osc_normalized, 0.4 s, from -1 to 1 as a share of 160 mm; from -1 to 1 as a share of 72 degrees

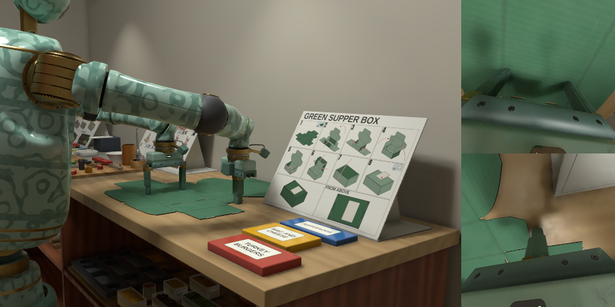R 598 -175 12, 0 1 -100, -4 -100 -1, 0. L 506 78 15, 0 0 -100, -100 4 0, 110. Base. Camera -250 -1223 327, 61 78 -13, 79 -62 0

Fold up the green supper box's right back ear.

[0.007, 0.045, -0.006, 0.000, 0.000, 0.000, 0.99, 0.001, 0.001, -0.002, 0.000, 0.000, 0.000, -1.00, -0.001, 0.001, -0.001]
